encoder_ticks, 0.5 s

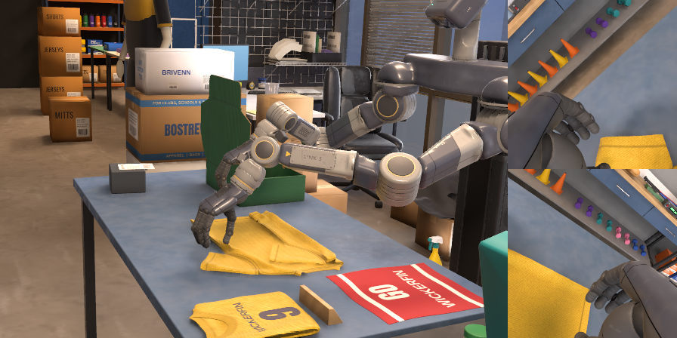R joints 58 60 -72 104 35 -80 40, 548 -272 909, 8 -1 -100, 99 -15 8, 37, tips 15 21 124, 21 73 125, 4 73 125, -12 74 122, -28 75 109. L joints -4 73 -59 39 35 -63 35, 705 -17 867, 0 0 -100, -99 11 0, 37, tips 15 -21 124, 21 -73 126, 4 -73 125, -12 -73 121, -28 -75 109. Torso joints 521. Base. Camera 1233 1330 1385, -41 -88 -23, -91 41 3
2710,2727,1230,3226,2441,1133,2506,37,15,21,124,21,73,125,4,73,125,-12,74,122,-28,75,109,1999,2873,1373,2495,2445,1334,2450,37,15,-21,124,21,-73,126,4,-73,125,-12,-73,121,-28,-75,109,521,0,0,2048

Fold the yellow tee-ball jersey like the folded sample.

2622,2762,1242,3066,2444,1186,2494,37,15,20,124,21,73,125,4,73,125,-12,74,122,-28,75,109,2004,2863,1370,2501,2437,1345,2456,38,15,-21,124,21,-73,126,4,-73,125,-12,-74,121,-28,-75,109,520,0,0,2048
